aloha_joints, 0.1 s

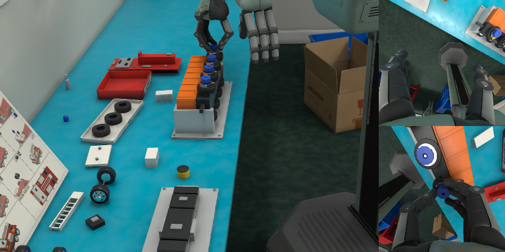R joints 128 37 -126 133 -61 14 -139, 400 -174 161, 1 0 -100, 76 -65 0, 22, tips 0 -17 144, 23 13 145, 0 22 147, -23 12 145. L joints -27 137 50 124 -74 39 -109, 421 243 318, 0 0 -100, 0 -100 0, 126, tips 0 76 145, 23 -74 147, 0 -74 147, -23 -74 147. Torso joints 689. Base. Camera 826 1428 808, -17 -86 -49, -97 24 -7
[-0.478, 2.387, 0.879, 2.166, -1.285, 0.685, -1.903, 1.00, 0.000, 0.076, 0.145, 0.023, -0.074, 0.147, 0.000, -0.074, 0.147, -0.023, -0.074, 0.147, 2.239, 0.637, -2.203, 2.318, -1.073, 0.245, -2.430, 0.17, 0.000, -0.017, 0.144, 0.023, 0.013, 0.145, 0.000, 0.022, 0.147, -0.023, 0.012, 0.145, 0.689, 0.000, 0.000, 0.000]

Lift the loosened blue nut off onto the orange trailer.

[-0.479, 2.387, 0.879, 2.166, -1.284, 0.684, -1.902, 1.00, 0.000, 0.076, 0.145, 0.023, -0.074, 0.147, 0.000, -0.074, 0.147, -0.023, -0.074, 0.147, 2.248, 0.638, -2.204, 2.316, -1.076, 0.259, -2.574, 0.06, 0.000, -0.009, 0.141, 0.023, 0.013, 0.145, 0.000, 0.013, 0.145, -0.023, 0.012, 0.145, 0.689, 0.000, 0.000, 0.000]
